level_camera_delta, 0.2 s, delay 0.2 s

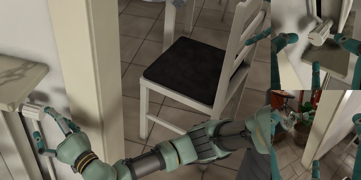R 351 461 784, -92 7 -39, -37 23 90, 142, tips 0 -82 147, 71 41 147, -71 41 147. L -238 646 576, -69 -12 72, -68 44 -58, 77, tips 0 47 146, 40 -23 147, -41 -23 147. Camera 1393, 0 67 74, 100 0 0

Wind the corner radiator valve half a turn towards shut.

R500500500 L533503461500509501503t500501500i501499500m499499500
